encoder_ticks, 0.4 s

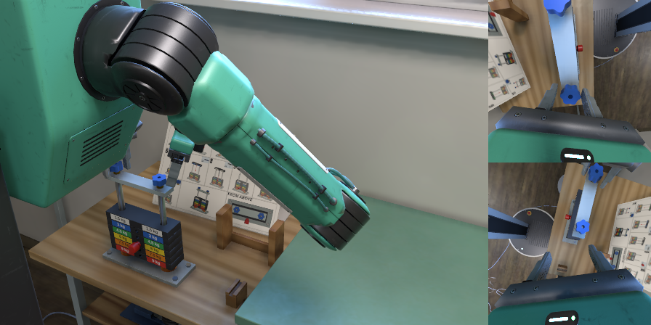R joints 31 28 -60 126 50 -92 142, 374 -19 340, -1 35 -94, 92 38 13, 75. L joints 47 48 -81 123 54 -86 -34, 400 185 278, 0 0 -100, -95 31 0, 48. Torso joints 914. Base. Camera -443 -647 920, 77 42 -48, 48 -88 -1
2406,2371,1363,3486,2619,998,3666,75,2588,2593,1128,3449,2661,1066,1660,48,914,0,0,2048

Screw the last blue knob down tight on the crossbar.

2407,2370,1364,3487,2620,997,3667,75,2504,2582,1228,3450,2637,1020,2213,48,913,0,0,2048
